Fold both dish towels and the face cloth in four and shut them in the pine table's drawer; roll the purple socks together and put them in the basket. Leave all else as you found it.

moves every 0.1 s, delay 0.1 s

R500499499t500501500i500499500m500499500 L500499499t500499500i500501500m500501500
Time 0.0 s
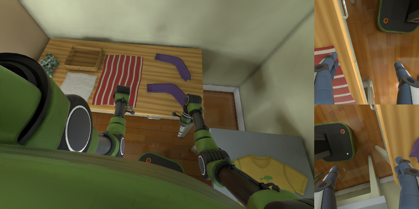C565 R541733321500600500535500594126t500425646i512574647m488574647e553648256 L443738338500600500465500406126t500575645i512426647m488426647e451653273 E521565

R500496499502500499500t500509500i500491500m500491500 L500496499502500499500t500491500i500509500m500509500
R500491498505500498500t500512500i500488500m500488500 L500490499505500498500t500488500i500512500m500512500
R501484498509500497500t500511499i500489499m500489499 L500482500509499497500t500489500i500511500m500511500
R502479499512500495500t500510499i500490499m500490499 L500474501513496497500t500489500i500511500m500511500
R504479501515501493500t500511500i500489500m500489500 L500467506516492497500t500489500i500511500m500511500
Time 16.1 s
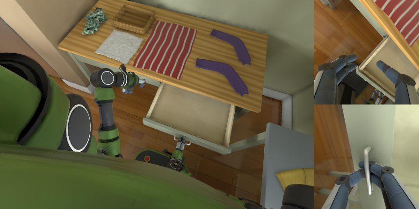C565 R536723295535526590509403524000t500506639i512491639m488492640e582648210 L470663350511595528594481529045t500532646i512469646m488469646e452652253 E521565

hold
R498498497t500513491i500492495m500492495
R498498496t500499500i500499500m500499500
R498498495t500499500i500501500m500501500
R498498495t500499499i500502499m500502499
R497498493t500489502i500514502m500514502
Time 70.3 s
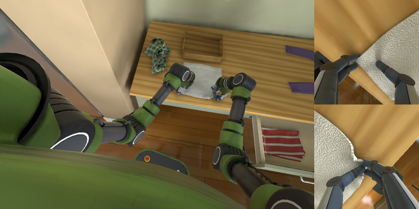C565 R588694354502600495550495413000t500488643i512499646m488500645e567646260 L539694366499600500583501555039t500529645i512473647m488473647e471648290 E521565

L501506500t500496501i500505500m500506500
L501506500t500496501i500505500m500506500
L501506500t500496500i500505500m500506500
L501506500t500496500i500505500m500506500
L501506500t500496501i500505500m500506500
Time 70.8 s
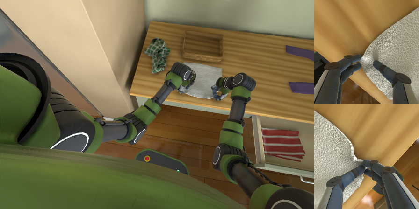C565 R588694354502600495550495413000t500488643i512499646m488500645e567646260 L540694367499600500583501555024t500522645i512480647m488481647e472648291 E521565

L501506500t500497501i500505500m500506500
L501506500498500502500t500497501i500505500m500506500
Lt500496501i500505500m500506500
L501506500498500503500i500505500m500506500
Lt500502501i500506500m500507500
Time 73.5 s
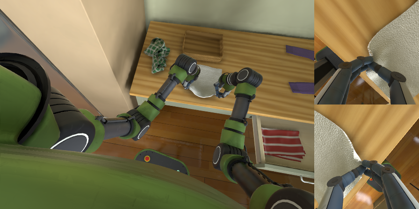C565 R588683352502600495549494413000t500489643i512498646m488499645e567646260 L542684367495600497583506555000t500511643i512506642m488497647e476645294 E521565

hold
L499499499
hold
R500499499 L499499499501501500500
R500494498503501499500 L498495497502501499500
R500488497506501499500 L497488494505502498500
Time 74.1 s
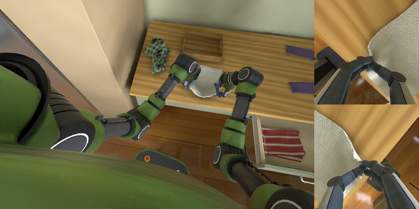C565 R588682352502600495549494413000t500489643i512498646m488499645e567646261 L542682366495600497583506555000t500511643i512506642m488497647e476645294 E521565

R500477493510501499500 L496477488509503497500
R499467488513500500500 L494467482512505496500
R499457481515499500500 L493457474515506496500
R497451474516499501500 L491450467516507497500
R496448468514498501500 L491447461516506499500
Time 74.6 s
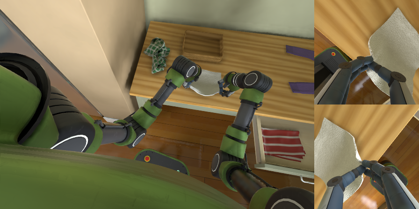C565 R588670348503599512549509413000t500489642i512498646m488499645e565649253 L540670360501599513587493549000t500511643i512506642m488497647e471649287 E521565

R495447463511497503500 L490447457514505502500
R494450458507495504500 L490450453511505504500
R494454454505495506500i500483489 L490455450508504507500
R493463452502495507500 L490463448506504508500
R493473452501495506500 L490473449504504508500
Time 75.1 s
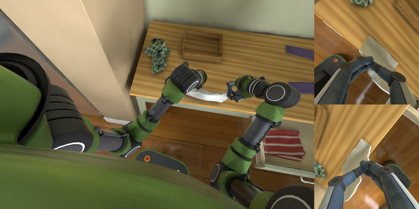C565 R586648332497596526552524418000t500491642i512494644m488500645e564651244 L536648342498595531591488540000t500511643i512506642m488497647e467651278 E521565

R493491459 L491490457501505505500
R495507470498499500500 L492508469498505501500
R497524491497501496500 L496524490496504497500
R500532512497503494500 L500533511495502494500
R504533534497503493500 L504533534494498493500
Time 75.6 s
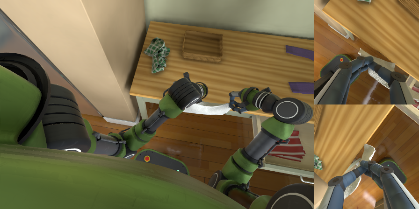C565 R584648320494597525554524419000t500491642i512494644m488500645e560653236 L534648329497595532594491534000t500511643i512506642m488497647e462652272 E521565

R508528548498503494500 L508528549494495493500
R511521559498502496500 L510520560495493494500
R512515564498502497500 L511515564496492495500
R512510567498502498500 L511510567496491496500
R511508568498501498500 L511508567497491497500
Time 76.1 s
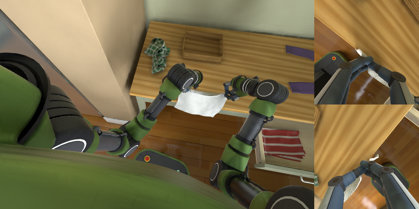C565 R588659342502598521553517417000t500491642i512494644m488500645e563651245 L537659351503597524589486543000t500511643i512506642m488497647e464652277 E521565

R511507568499501499500 L511507568497492497500
R512508568 L511509567498492498500
R512510567499500500500 L512511567498493499500
R512512566 L512513565499494499500
R511513560 L511513560499495499500
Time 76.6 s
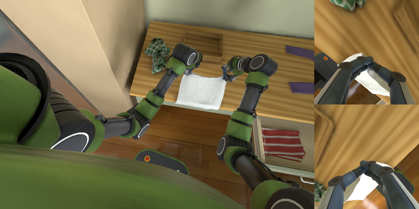C565 R593664371503598518552514416000t500491642i512494644m488500645e571642268 L543664380503598519583487554000t500511643i512506642m488497647e475645295 E521565

R509512552500500500500 L509513552499496500500
R507509539 L507510539500497500500
R505506527 L505506526
R503503514 L502503513
hold
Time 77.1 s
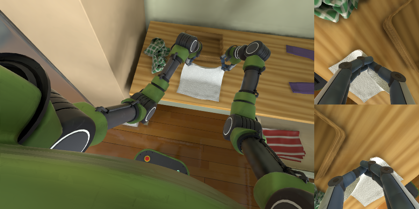C565 R596669389503599517552513416000t500491642i512494644m488500645e575630284 L546669399503598517580488558000t500511643i512506642m488497647e482636309 E521565

hold
hold
R499499499
L500499499500499500500
hold
hold
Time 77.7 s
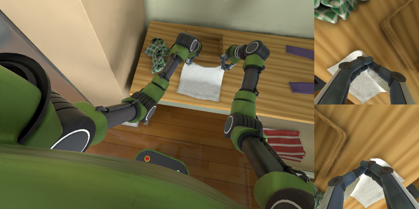C565 R597669391503598517552513416000t500491642i512494644m488500645e575629285 L546669400503598518580487558000t500511643i512506642m488497647e482636310 E521565

R498500494499501500500 L498500495
R496502488 L496502489499501500500
R493506477498502500500 L493506479498501500500
R490508467497503500500 L491509471497502500500
R486512456496504501500 L488512462496502500500
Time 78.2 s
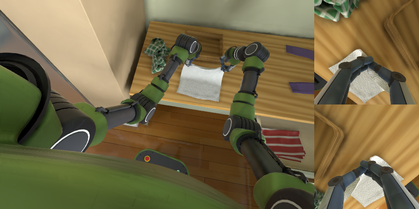C565 R596670387503599516551512415000t500491642i512494644m488500645e574632282 L545670396503599517580488558000t500511643i512506642m488497647e481637308 E521565

R485515450496504501500 L486516456495502500500
R485520449496503501500 L486521454495502500500
R486524451496502500500 L487525456495501501500
R488529457495501501500 L489529461496501501500
R489533463495501501500 L491532466495501501500
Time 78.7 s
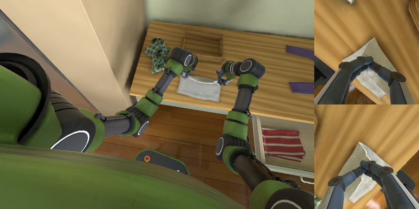C565 R590678367503599511547508412000t500491642i512494644m488500645e569643266 L540678379503599511582492557000t500511643i512506642m488497647e474645296 E521565

R492531472496501501500 L493531473496501501500
R494527478496501501500 L495527479496500501500
R496520485 L496520485497500501500
R497513490498500501500 L497513490
R498507495 L498506495
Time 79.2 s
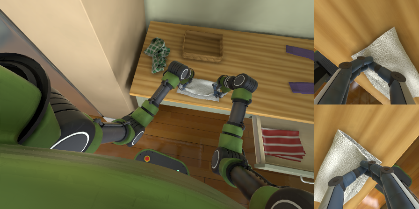C565 R587690355501600505545503411000t500491642i512494644m488500645e565648256 L537690368501600505582496557000t500511643i512506642m488497647e469649288 E521565

R499502498499500500500 L499502497
R500500499
hold
hold
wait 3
L499499499
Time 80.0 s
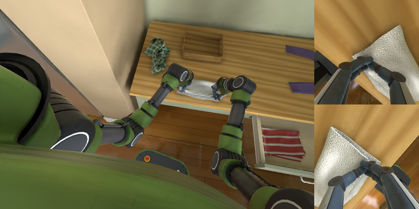C565 R586692354501600503545502411000t500491642i512494644m488500645e565648256 L537692366501600504582497556000t500511643i512506642m488497647e468649287 E521565

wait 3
R500499498t500517490i500488492m500485491 L498499499t500480489i500508494m500522487
R501499496t500502498i500507499m500503498 L496499498t500495497i500491501m500503495
R502499495t500484503i500523502m500523502 L495499497t500513502i500472504m500482499
R503499494t500476504i500528502m500529502 L495500496t500520503i500473504m500475500
R503499493t500477504i500531503m500528502 L494499495t500522504i500474504m500475501
R505499491t500488501i500519501m500515500 L491498495t500511501i500485501m500487500
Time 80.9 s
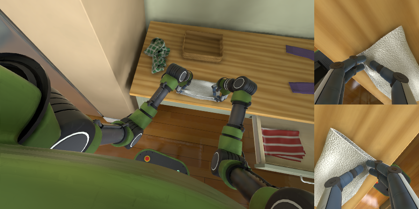C565 R587692353501600503545502411019t500479644i512512645m488517646e565648255 L536692365501600504582497556018t500520644i512486645m488484646e468649286 E521565

R506495488i500510501m500505500 L488494493t500503500
R507489486t500499500i500503500 L486489492i500497500
R505482488500498500500 L486483492
R501478493500495500500t500501500 L487478495
R493477502500489499500 L490475501
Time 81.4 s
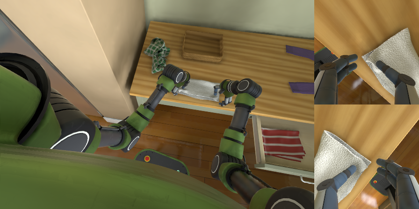C565 R590689348501600503546502411047t500467645i512531647m488531647e565649252 L531689363501600504582497556043t500531645i512471647m488471646e465651283 E521565

R484478511499484499500 L492476506
R476481519499478499500 L494478510
R472485524498475499500 L494482513
R469487527498472500500 L494484514
R468488527498472500500 L494485514
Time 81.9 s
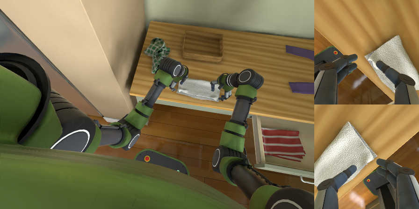C565 R583681353502600502566501425046t500468645i512531646m488531647e566647259 L528679365501600504582497556043t500531645i512471647m488471646e465650286 E521565

R467488527499471500500 L494485514501500500500
R467488526499472500500 L494485515
R470489524499474500500 L495486513
R474490521499477500500 L496487511
R481493516499482500500 L497490508500499499500
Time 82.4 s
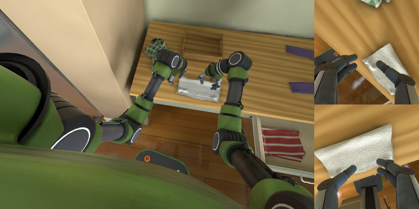C565 R569676365502600501591499459046t500468645i512531646m488531647e566639275 L525673372501600505582496556043t500531645i512471647m488471646e467648290 E521565

R487494511499488500500 L497493505
R493497505500494500500 L498496503
hold
hold
hold
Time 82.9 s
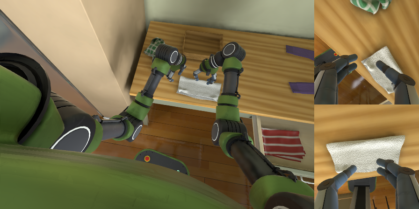C565 R564674370502600500597498476046t500468645i512531646m488531647e565634282 L524671374502600505582496557043t500531645i512471647m488471646e468648293 E521565

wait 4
R500499499
hold
hold
R500505499
R500512498
R500523497
R500531496
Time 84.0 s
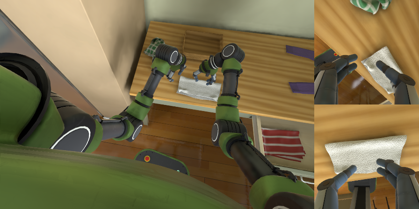C565 R564677370502600500597498476046t500468645i512531646m488531647e565635281 L524671374502600505582496557043t500531645i512471647m488471646e468648293 E521565

R500535496
R500533496500501500500
R500527497
R500522498
R499515499500500500500
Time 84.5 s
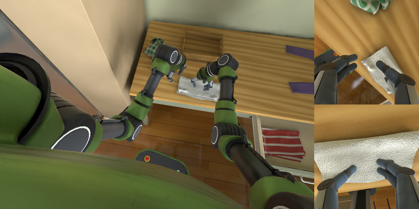C565 R564690368502600500597498475046t500468645i512531646m488531647e564636279 L524671374502600505582496557043t500531645i512471647m488471646e468648293 E521565

R499510499
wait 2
L500500499
Rt500499501
hold
Rt500503500i500496500m500496500
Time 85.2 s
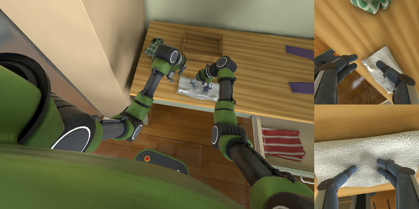C565 R564693369502600500597498475046t500469645i512531646m488531647e564636279 L524671375502600505582496557043t500531645i512471647m488471646e468648293 E521565

Rt500505500m500495500
Ri500495500
Rt500505500i500496500m500495500
Rt500505500i500496500m500495500
Rt500505500i500496500m500495500
Rt500505500i500496500m500495500
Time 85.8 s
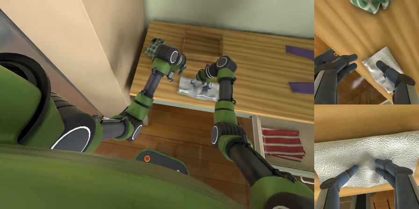C565 R564693369502600500597498475036t500473645i512527646m488527647e564636279 L524671375502600505582496557043t500531645i512471647m488471646e468648293 E521565

Rt500505500i500496500m500495500
Rt500505500i500496500m500495500
Rt500505500i500496500m500495500
Rt500505500i500496500m500495500
Rt500505500i500496500m500495500
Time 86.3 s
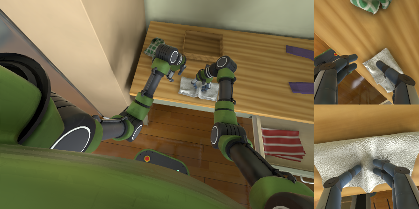C565 R564693369502600500597498475025t500480645i512522646m488521647e564636279 L524671375502600505582496557043t500531645i512471647m488471646e468648293 E521565

Rt500505500i500496500m500495500
Rt500505500i500496500m500495500
Rt500505500i500496500m500495500
Rt500505500i500496500m500495500
Rt500503500i500496500m500494500
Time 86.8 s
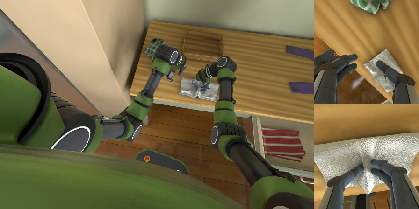C565 R564693369502600500597498475014t500486646i512517646m488516647e564636279 L524671375502600505582496557043t500531645i512471647m488471646e468648293 E521565

Rt500500499i500495500
Rt500500499i500495500m500493499
R500503498i500494500m500498499
Ri500494499
Rt500501500i500493499
Rt500505498i500494498m500495498
Rt500517492i500486493m500486494
Rt500527485i500478489m500478490
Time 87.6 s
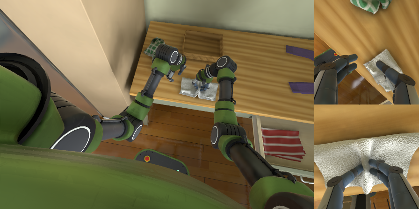C565 R564693369502600500597498475011t500485645i512513647m488513647e564636279 L524671375502600505582496557043t500531645i512471647m488471646e468648293 E521565

Rt500528484i500476488m500477489
Rt500524486
hold
hold
R501496497
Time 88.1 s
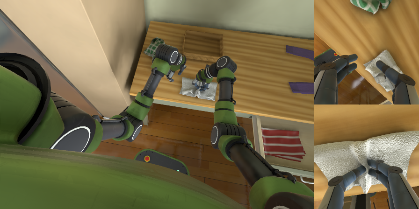C565 R564693369502600500597498475002t500491642i512510646m488509645e564636279 L524671374502600505582496557043t500531645i512471647m488471646e468648293 E521565

R504489494501500500500
R511478489502501500500
R518468484503502500500
R527459478505503500500i500479489
R533456472507504499500
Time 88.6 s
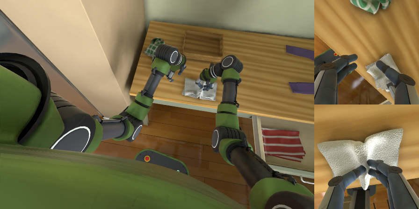C565 R568686365502600502596499474001t500491642i512509646m488509645e565639276 L524671374502600505582496557043t500531645i512471647m488471646e468648293 E521565

R539456467509505498500
R542459465511507496500m500480490
R544463463513508495500
R546468462513509494500
R548474460513509493500t500523487
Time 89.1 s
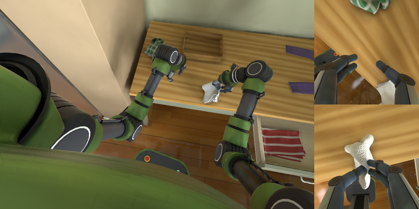C565 R586668351507598518594500465001t500491642i512509646m488509645e568645262 L524671374502600505582496557043t500531645i512471647m488471646e468648293 E521565

R550479459512508492500
R551483458511507491500
R551485458510507490500
R552487458509506488500
R552490459507506487500
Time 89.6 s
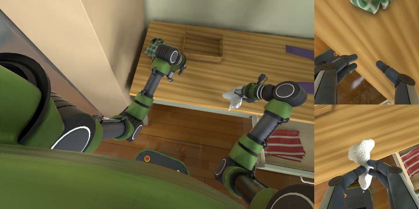C565 R608659334522592533589496454001t500491642i512509646m488509645e569650247 L524671375502600505582496557043t500531645i512471647m488471646e468648293 E521565

R554495461504505487500
R555500465502504487500
R557506468499503487500
R558511471496502487500
R559514472494501488500
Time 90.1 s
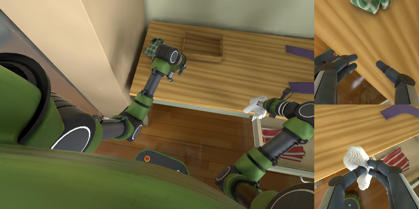C565 R633659319540584536584482449000t500492642i512509646m488509645e569651240 L524671375502600505582496557043t500531645i512471647m488471646e468648293 E521565

R559515473493501488500
R560516473492500490500m500479489
R560516473491500491500
R560516473491500493500
R560515473491500495500
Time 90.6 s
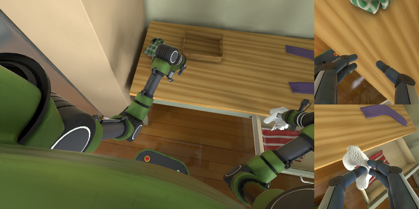C565 R660666307553581527580464452000t500492642i512510646m488509645e576650241 L524671375502600505582496557043t500531645i512471647m488471646e467648293 E521565

R560515473491500497500
R560515473491499499500
R560515473491498501500
R560514473490497503500
R561514474489495506500
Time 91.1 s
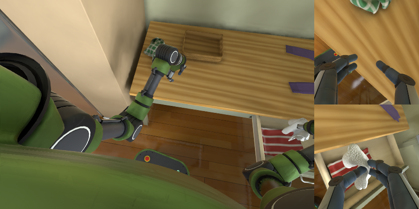C565 R686673296554582517580456459000t500492642i512510646m488509645e592644244 L524671375502600505582496557043t500531645i512471647m488471646e467648293 E521565

R560515474488494507500
R556519476489494505500
R548525479491495502500
R535532484493496497500i500478489
R521537489494497493500
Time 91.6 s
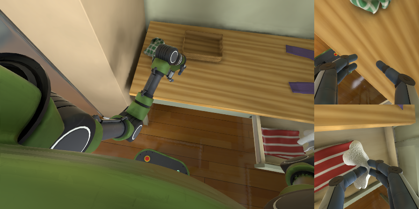C565 R711683286547588508586457472000t500492642i512510646m488509645e616627248 L524671375502600505582496557043t500531645i512471647m488471646e467648293 E521565

R501541496495498492500
R483541502494499494500
R464538507492499499500
R451534509491500502500
R443531511491500502500
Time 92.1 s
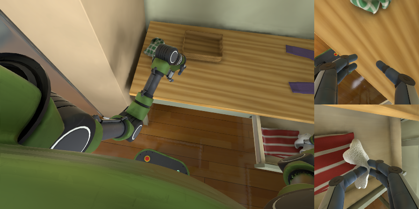C565 R708700285553585500583449479000t500493642i512510646m488509646e615627249 L524671375502600505582496557043t500531645i512471647m488471646e467648293 E521565

R441531510491500500500
R444530510492500497500
R449529508494500495500
R458526507496500494500
R467522505498499494500
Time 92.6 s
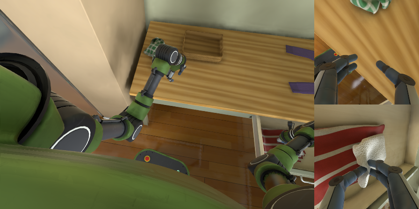C565 R685713289555583490582445485000t500493642i512510646m488509646e596640250 L524671375502600505582496557043t500531645i512471647m488471646e467648293 E521565

R477516503
R485511502499499497500
R492505501
hold
hold
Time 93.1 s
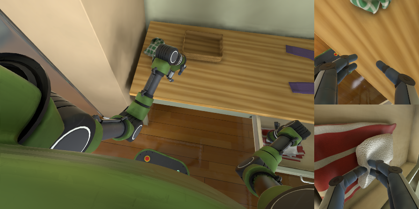C565 R677719290559580489579440487000t500493642i512510646m488509646e587645248 L524671375502600505582496557043t500531645i512471647m488471646e467648293 E521565

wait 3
R498499500
hold
hold
R497498500t500518490i500481490m500482491
R496497500t500504497i500494496m500495496
R495497500t500487503i500510500m500511500
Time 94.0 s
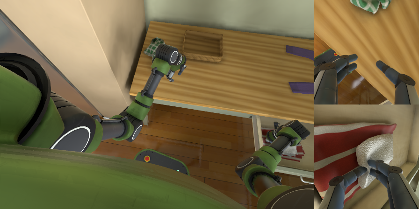C565 R676719291559580489579440487000t500493642i512510646m488509646e587645248 L524671375502600505582496557043t500531645i512471647m488471646e467648293 E521565

R494497500t500480504i500515501m500516501
R493496501t500480504i500516501m500517501
R491493501t500489502i500510501m500510501
R489487501t500497500i500503500m500503500
R488480501
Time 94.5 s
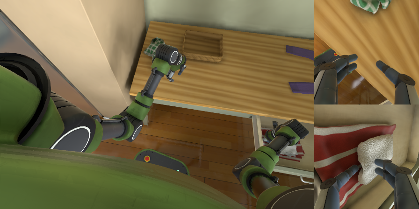C565 R674718291559580489579440487038t500472646i512527647m488527647e585646247 L524671375502600505582496557043t500531645i512471647m488471646e467648293 E521565

R488471502t500501500
R489465502500501500500
R492458501
R497455500
R501453500502501499500 L499498500
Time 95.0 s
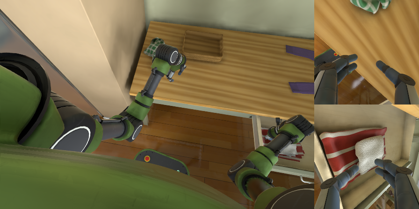C565 R670704292559580489579440486036t500473646i512527647m488526646e580648245 L524671375502600505582496557043t500531645i512471647m488471646e468648293 E521565

R504451500505503497500 L500496500
R508447501508505495500 L499492499
R510445501511507493500 L499490499
R511446502512508492500 L499489499
R511452501512508492500 L499490500
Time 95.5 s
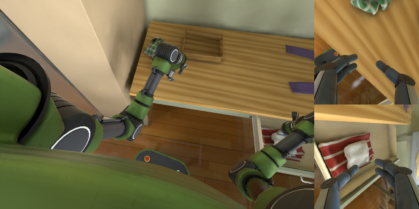C565 R673682293563577494574437475037t500473646i512526647m488526646e581648244 L524668375502600505582496557043t500531645i512471647m488471646e468647294 E521565

R509463501510506494500 L499492499
R507474501507504496500 L499494499
R503486500
R501493500501501498500
L499499500
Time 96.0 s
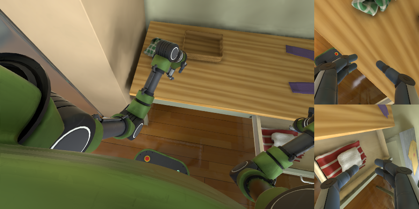C565 R676669293568573498567436463037t500473646i512526647m488526646e582647244 L524666375502600505582496557043t500531645i512471647m488471646e468647295 E521565

hold
hold
hold
hold
B504497504
B512491511
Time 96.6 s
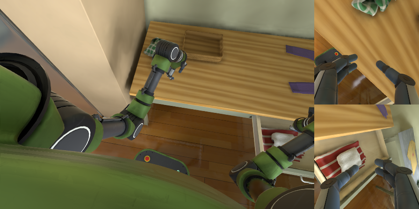C565 R676669293569572497566435463037t500473646i512526647m488526646e582647244 L524666375502600505582496557043t500531645i512471647m488471646e468647295 E521565

B522483519
B530477526
R503503501500500501500 B538471533
B544467538
B549464543
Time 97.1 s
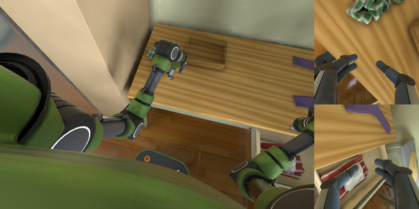C565 R677669294569573498567436463037t500473646i512526647m488526646e580647242 L525666375502600505582496557043t500531645i512471647m488471646e467647294 E521565

B553462546
B555460548
B555459548
B554460548
R498498499 B552462545
